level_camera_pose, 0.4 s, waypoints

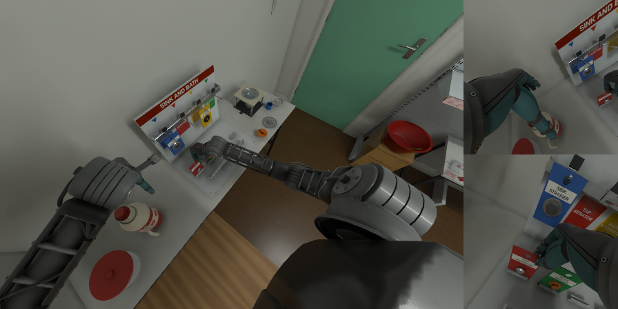R -182 738 368, -14 98 -10, -79 -5 62, 0, tips 15 39 125, 24 52 126, 6 52 125, -10 40 63. L -285 451 158, 0 100 0, 79 0 -61, 96, tips 15 12 123, 21 -106 124, 4 -106 125, -13 -107 122. Camera 872, 0 88 48, 100 0 0
R455684342486598490421495562000t500500500i500500500m500500500r500500500 L429613290500600500579500439096t500500500i500500500m500500500r500500500

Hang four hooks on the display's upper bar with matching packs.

R454673343485598490421495562000t502515494i497490497m500492497r500501496
